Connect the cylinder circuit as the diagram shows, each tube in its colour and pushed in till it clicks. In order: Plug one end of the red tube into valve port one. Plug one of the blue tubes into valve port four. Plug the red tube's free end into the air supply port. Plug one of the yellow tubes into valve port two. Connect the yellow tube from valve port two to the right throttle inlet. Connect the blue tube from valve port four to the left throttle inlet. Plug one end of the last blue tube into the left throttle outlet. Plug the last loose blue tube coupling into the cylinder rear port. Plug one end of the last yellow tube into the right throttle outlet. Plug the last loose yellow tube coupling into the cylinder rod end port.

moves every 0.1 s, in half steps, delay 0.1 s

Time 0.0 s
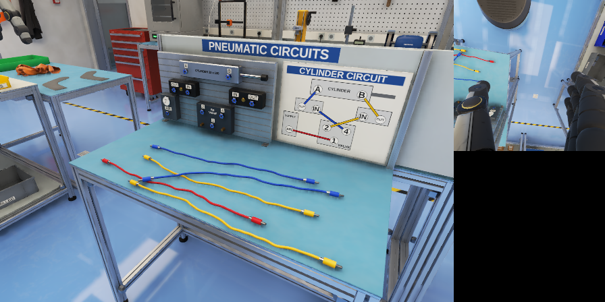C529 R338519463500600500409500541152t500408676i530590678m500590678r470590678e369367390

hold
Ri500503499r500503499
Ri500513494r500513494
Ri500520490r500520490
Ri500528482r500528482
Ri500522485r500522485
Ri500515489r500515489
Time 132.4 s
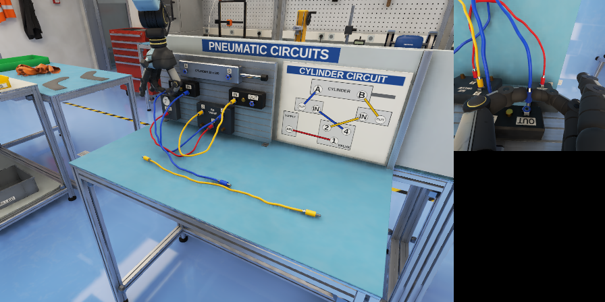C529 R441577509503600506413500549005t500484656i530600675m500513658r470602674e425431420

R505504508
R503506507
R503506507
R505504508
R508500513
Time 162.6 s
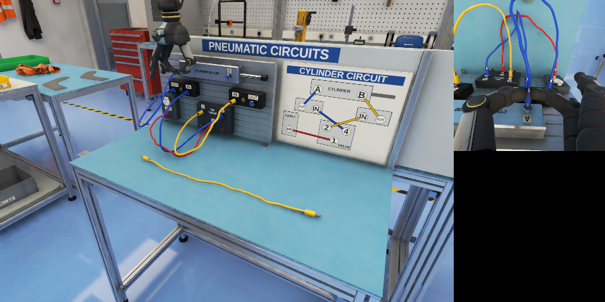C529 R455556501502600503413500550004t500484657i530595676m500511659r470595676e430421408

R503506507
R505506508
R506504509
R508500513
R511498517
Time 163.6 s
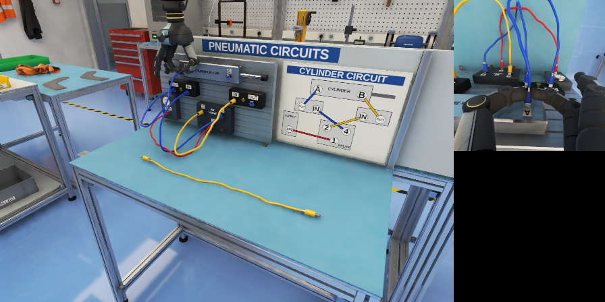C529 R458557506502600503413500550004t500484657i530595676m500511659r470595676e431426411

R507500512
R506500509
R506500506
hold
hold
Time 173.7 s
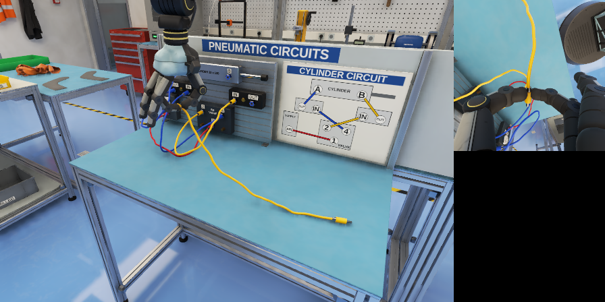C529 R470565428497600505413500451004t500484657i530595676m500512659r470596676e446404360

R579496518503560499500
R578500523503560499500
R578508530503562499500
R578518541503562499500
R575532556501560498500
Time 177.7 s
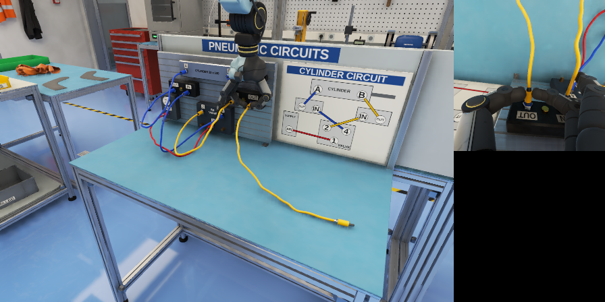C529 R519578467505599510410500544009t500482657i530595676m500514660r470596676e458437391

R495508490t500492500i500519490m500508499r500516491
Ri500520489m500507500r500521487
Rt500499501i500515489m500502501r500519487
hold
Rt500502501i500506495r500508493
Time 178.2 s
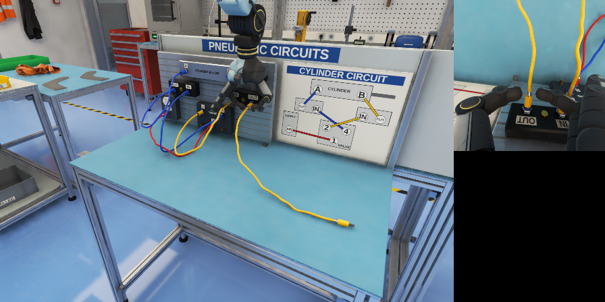C529 R518579466505599510409500542023t500475657i530615666m500522660r470619662e458437390

Rt500505500i500511491m500497500
Rt500506500m500495500r500503497
Rt500505500i500508493m500495500
Rt500504500m500495500
Rt500503500m500495500
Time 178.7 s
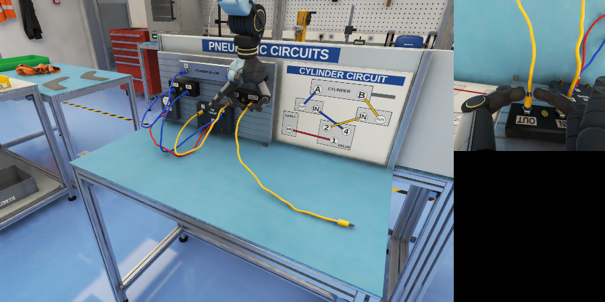C529 R518579466505599510409500542012t500481658i530624658m500517660r470624657e458437390

Rt500503500m500495500
Rt500499499m500499499
Rt500506495i500499500m500487492r500496503
Rt500514490i500496503m500476482r500493506
R500498500t500521486i500493506m500468475r500493506
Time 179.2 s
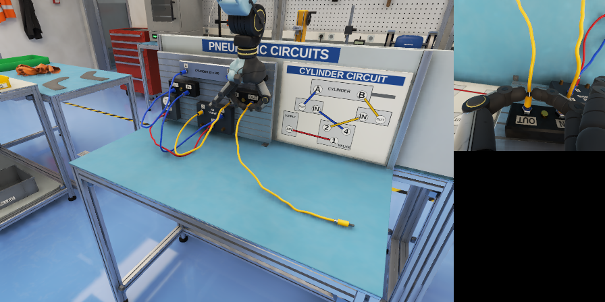C529 R518579466504599510409500542006t500483657i530621660m500512659r470622659e458437390

Rt500521487i500493505m500468476r500492506
R499498504t500522486i500495504m500468475r500492506
Ri500495503r500492506
Ri500494504m500467475r500492505
R498496506r500492505
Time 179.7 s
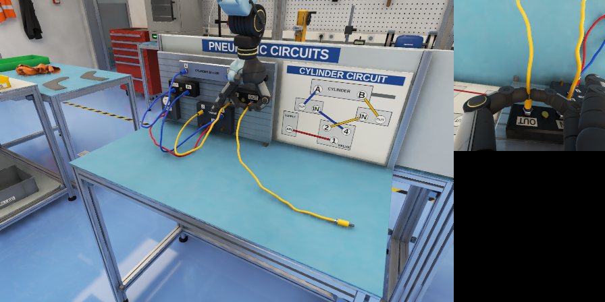C529 R518579465505599510409500542001t500485655i530610669m500510657r470611667e458437390

Rt500522486i500494504r500492505
R501496513r500492505
R507496522m500466474r500492504
R514496533
R518498543500498500500i500500499
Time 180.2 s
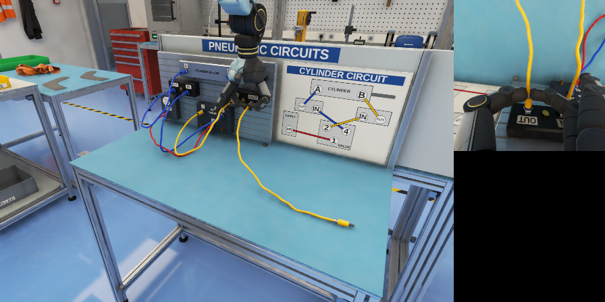C529 R518579466504599510409500543001t500486656i530604673m500510658r470599675e459437390

R520496546i500501499r500497501
R520496546i500499500r500497501
R514496540i500496502
R507494526
R501496517
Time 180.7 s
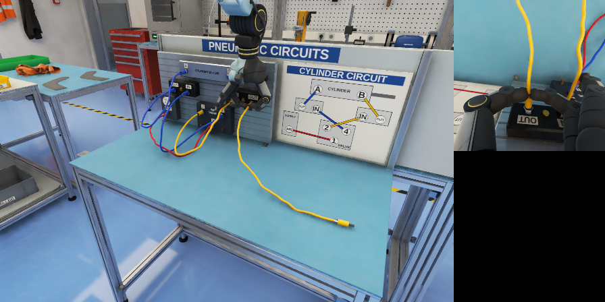C529 R519579466505599510409500542001t500486655i530601674m500510658r470595676e459438390

R498496511t500522486i500497501
R496496509
R497498505i500497501
R497498505t500523485i500497501m500465473
hold
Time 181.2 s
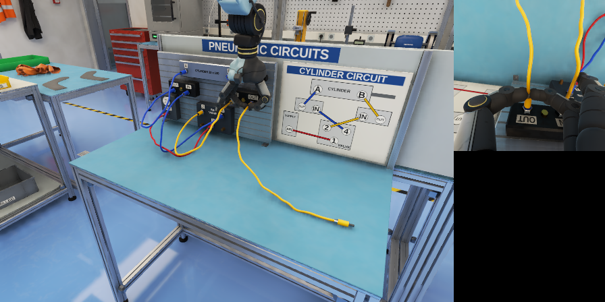C529 R518578466505599510409500542001t500485656i530597675m500510658r470594676e458436390

hold
R503498517
R510500528
R517498540
R522498548
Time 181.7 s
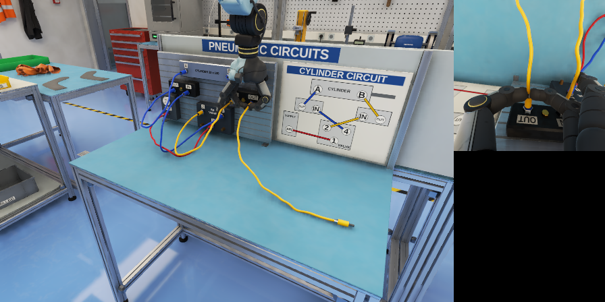C529 R518579466504599509409499542001t500486656i530595676m500510659r470594676e459438390

R522498550
R521496545
R510496528
R501498513
R498498506
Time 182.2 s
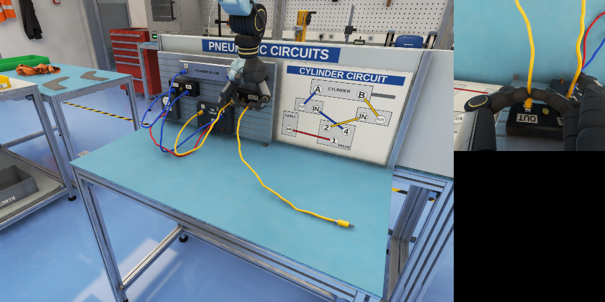C529 R519579467505599511410500543001t500486656i530595676m500511659r470594676e459438391

R496498502
R494498501
R494498498t500523484m500464471
hold
hold
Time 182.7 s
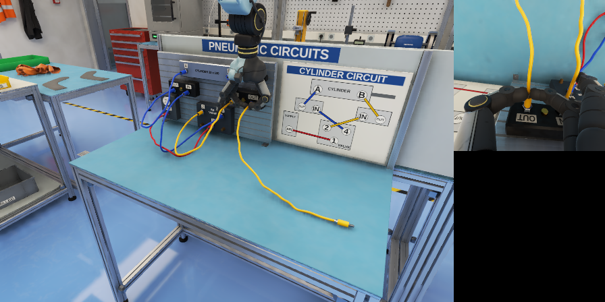C529 R518578467504599510409500542001t500486657i530595676m500510659r470594676e458437390

hold
R494500501t500523484m500465471
Rt500516489i500508496m500474480r500508496
R496500502t500501497i500520489m500495494r500517491
Rt500490501i500522487m500511500r500523486
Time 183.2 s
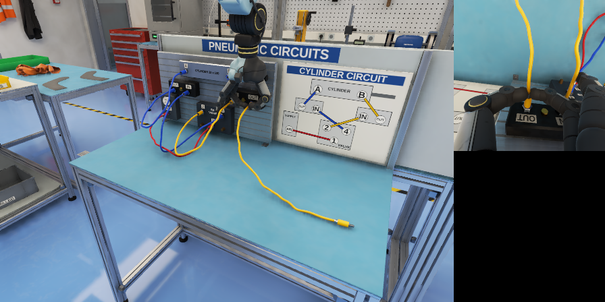C529 R518578467504599510409500542001t500486657i530598674m500510659r470598675e458437390

Rt500488501i500520487m500515501
R498494499t500488502i500514489m500516502r500514490
R495476492t500493501m500508501r500509493
R491456477t500498500m500502500r500507495
R482454447500502500500m500498500
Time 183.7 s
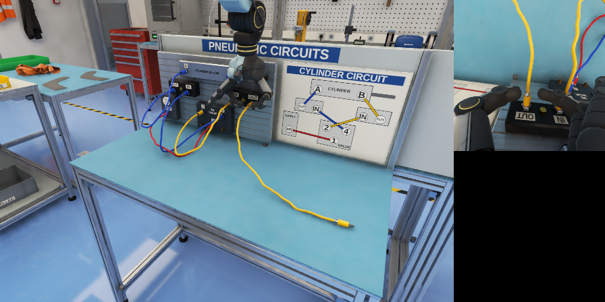C529 R517576466504599510409500542029t500473658i530624658m500525660r470622659e458436390

R480470418500506500500t500501500
R505494393497520501500
R537508385496532502500
R561516385498544503500
R569518387498552503500
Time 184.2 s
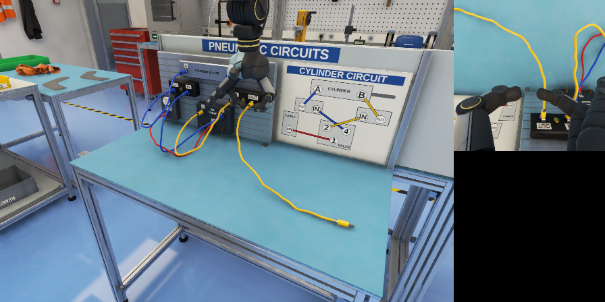C529 R519572443506600508417500556026t500474658i530625657m500523660r470625657e456424379

R570518393496558502500
R568518403495560504500
R566518410497562505500
R564518410498562503500
R562518412498560503500
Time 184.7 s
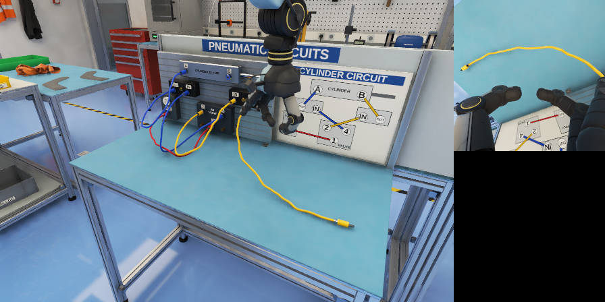C529 R536576417505600503456499590026t500474658i530625657m500523660r470625657e461427372

R561520413498560503500
R565522411498560503500
R566524407498560503500
R566526402499560502500e531544482
R569530402501556503500e535550475
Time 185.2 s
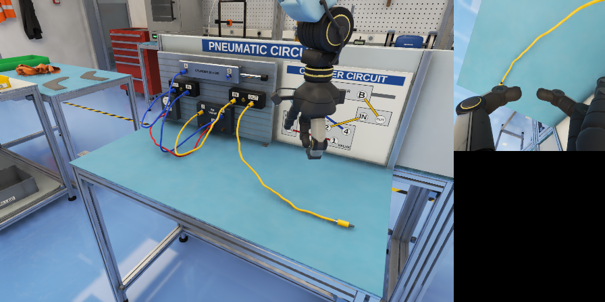C529 R552582394502600500508500600026t500474658i530625657m500523660r470625657e468435368

R568530403501548503500
R562528412501538503500
R553524422500528500500
R542520439501518498500
R525512461500510500500
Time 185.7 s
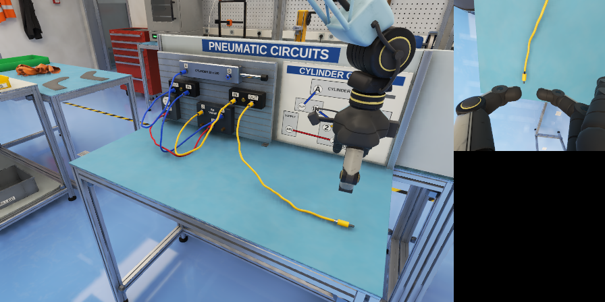C529 R568589372500600500542500591026t500474658i530625657m500523660r470625657e477448360

hold
hold
hold
hold
R494530501499498497500
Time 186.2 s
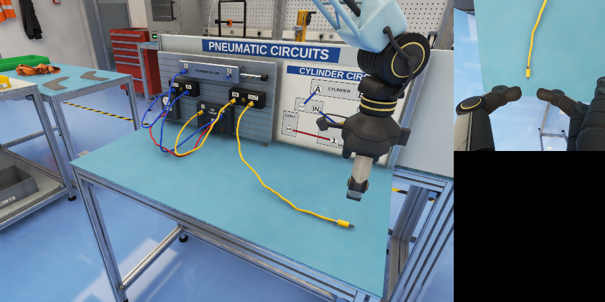C529 R570590369499600500545500589026t500474658i530625657m500523660r470625657e479451357

R488564504498496496500
R481590504497494493500
R483592503497492493500
R487582501
R493572500499496497500
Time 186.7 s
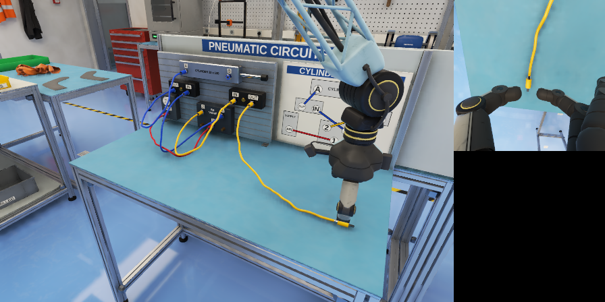C529 R567607369503600498541500591026t500474658i530625657m500523660r470625657e481458359

R499556502
R500540500
R499520502
hold
Rt500500501m500501501
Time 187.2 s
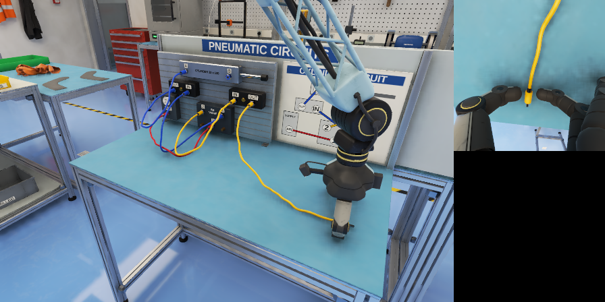C529 R567617370504600498540500592025t500474657i530625657m500523659r470625657e483466360

Rm500500501
Rt500503499i500496504m500495498r500496503
Rt500510496i500493506m500484493r500494505
R498506499t500518491i500493506m500472483r500493506
Rt500523488i500493506m500467478r500492506
Rt500520490i500492506m500473483r500492506
Rt500520490m500471481r500492506
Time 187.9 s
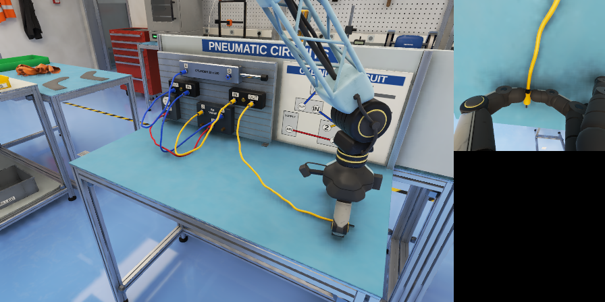C529 R567618370504600499540499592007t500482654i530623659m500512655r470620661e483466359

R499504497t500521488i500492506m500469478r500492506
Ri500492506m500468476r500492505
Ri500492506m500468475r500492505
hold
Ri500492506m500468474r500492505
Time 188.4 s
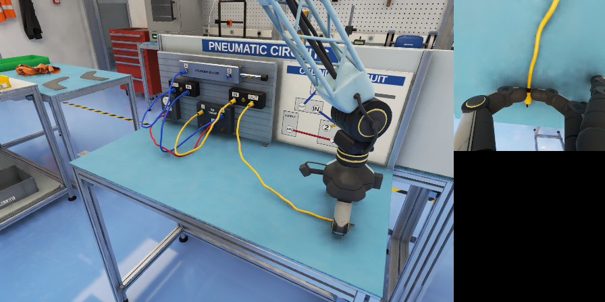C529 R567617370505600500540498592005t500484656i530617663m500512658r470613666e483466359

hold
hold
R497496498i500492506r500492505
R497476498
R491448506i500492505m500468473r500492505
R482422520494496501500i500492505r500492505
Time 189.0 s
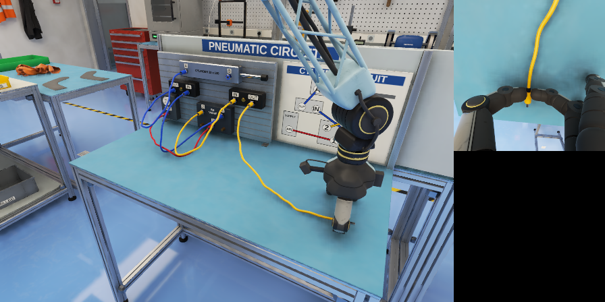C529 R567614370505600500540498592005t500484656i530611668m500512658r470606670e483464358

R471400534497486501500i500494504r500492504
R461390541497476501500t500520487i500492504r500491504
R453388550500468500500
R446394560500460500500i500497501r500496502
R438404569498454499500i500496502
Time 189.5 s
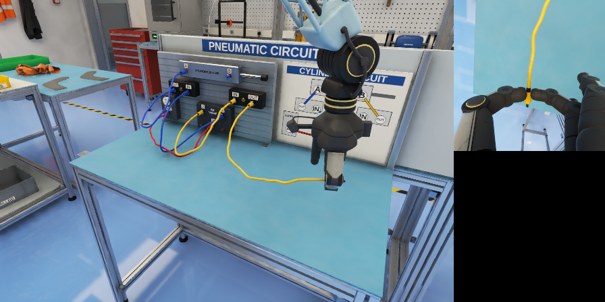C529 R558589379506600499523499597005t500484656i530600674m500512658r470595675e474442362

R431418579498450499500i500495502
R424432587500446500500
R419442591500442500500
R415452593500440500500
R413460596500440500500e455456521
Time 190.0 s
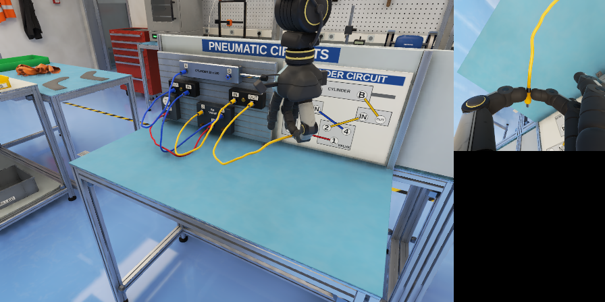C529 R540571400508600502477500597005t500484656i530595676m500512658r470594676e461422365

R413468596500440500500
R414472599501442498500
R414476599503444499500
R412478598503446499500
R414480599502450501500t500520488m500467472
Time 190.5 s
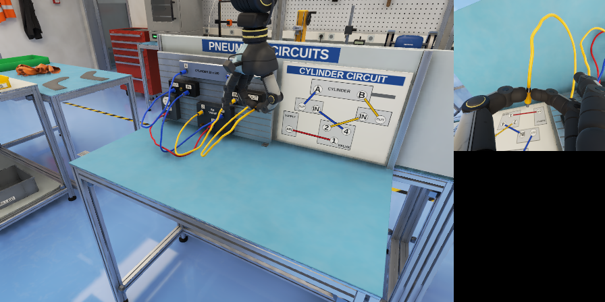C529 R518563425507600506432500573005t500484656i530594676m500512658r470594676e451412370

R414482602500456500500
R417482601502464501500
R418482604502470501500
R426484602502478501500
R438488603
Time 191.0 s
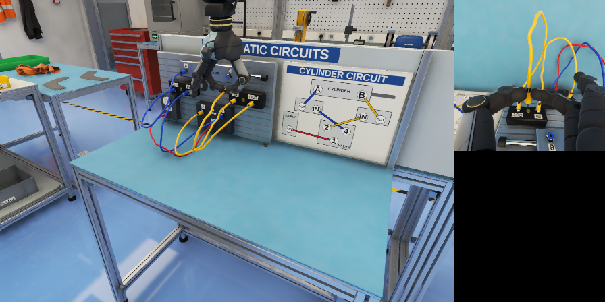C529 R497558451505599509411500546005t500484656i530595676m500512658r470594676e444410377

R464496596
R497502584
R524506569
R530506553t500519488m500467470
R522502536
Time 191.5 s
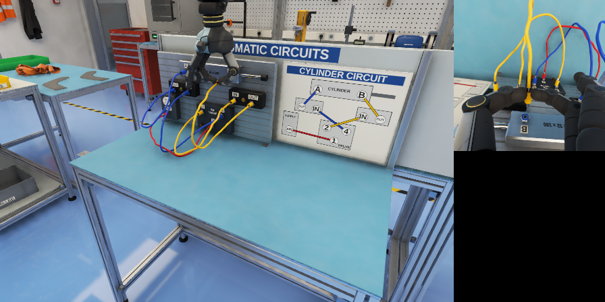C529 R494558472504600509410500544005t500484656i530595676m500512658r470594676e442416390

hold
R502500504
hold
hold
hold
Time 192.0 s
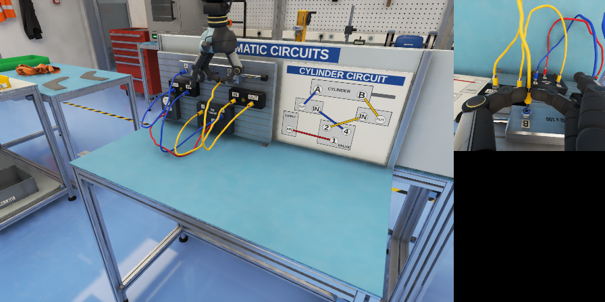C529 R496558475504599509410500544005t500484656i530595676m500512658r470594676e443419392

hold
hold
hold
R502494504
R506490509
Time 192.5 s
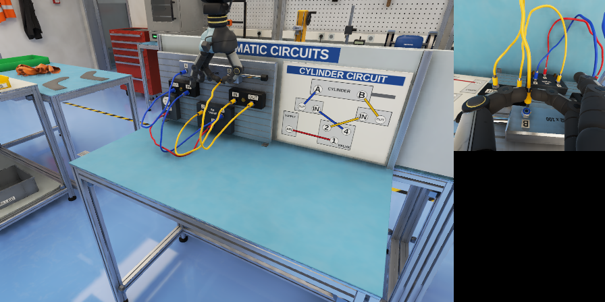C529 R496558475504599509410500544005t500484656i530595676m500512658r470594676e443419392

R507492512
R505500510
R505504508
R503506507
R503506507
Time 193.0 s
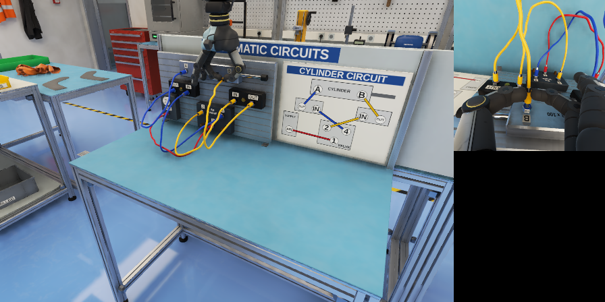C529 R497558478504599509410500544005t500484656i530595676m500512658r470594676e444420393

R505504508
R507500512t500519489m500467469
R507498514
R508498517
R509500515
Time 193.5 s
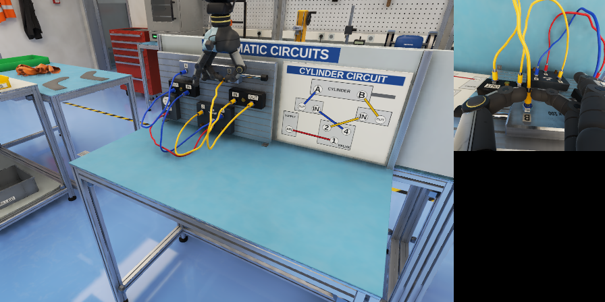C529 R498558479504600509410500544005t500484656i530595676m500512658r470594676e444422394

R506500509
R502500504t500520486m500468475
hold
hold
R501500503t500516490m500475482
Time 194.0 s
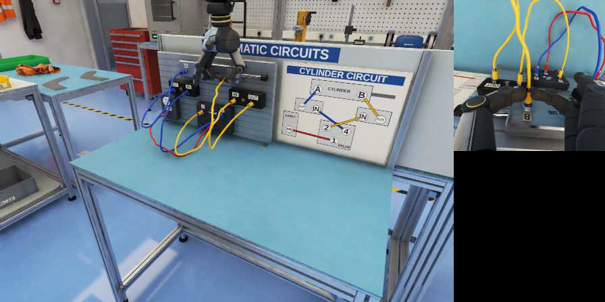C529 R498558479504599509410500544005t500484656i530595676m500512658r470594676e444422394

R500500500t500506497m500490495
Rt500499500m500499500
Rm500501500
Rt500499500
R498502499t500499500m500501500
R496504495500498500500t500497500m500503500
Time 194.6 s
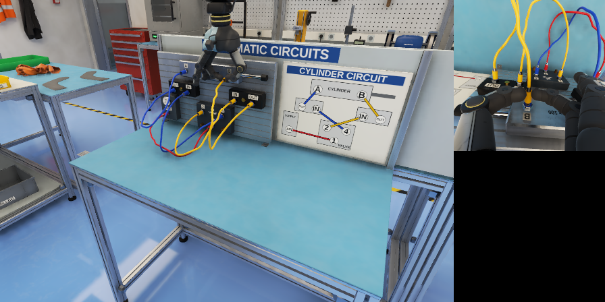C529 R498558479504599509410500544008t500482656i530595676m500513658r470594676e444422394

R494508491500496500500t500494501i500510495m500506501r500510495
R495508492t500493501i500519489m500507501r500517491
R498502496t500494501i500520488m500505501r500517491
Rt500499501i500519487m500502501r500516490
Ri500513490r500515489
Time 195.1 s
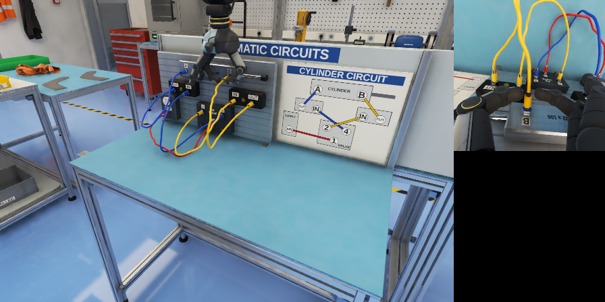C529 R497559478504599509409500542020t500476657i530610668m500520659r470608669e444422394

Ri500508494r500512491
Ri500505496
Rt500504500i500503498m500497500r500503497
Rt500505500m500495500r500501499
Rm500495500
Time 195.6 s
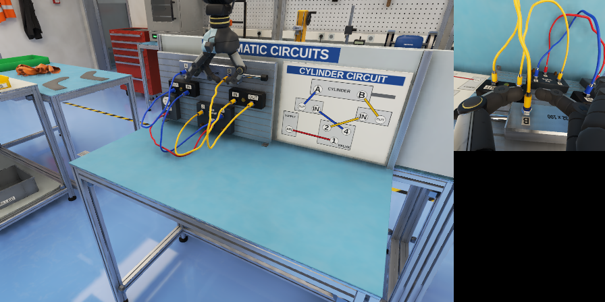C529 R497559478504599509409500542019t500477657i530624657m500520660r470623659e444422393

Rt500504500m500495500
Rt500498500m500495500
Rm500495500
Rm500498500
Rt500507497i500498502m500490494r500500499
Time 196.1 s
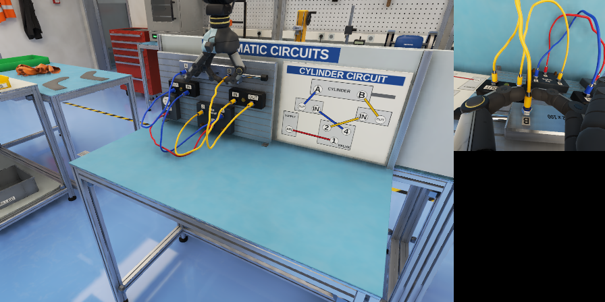C529 R497559478504599509409500542010t500480658i530625657m500513660r470622659e444422393

Rt500513494i500493506m500483489r500496503
Rr500492506
Rt500512494i500492507m500484490r500493506
Ri500492506r500495503
Rt500514493i500492506m500480487r500498501
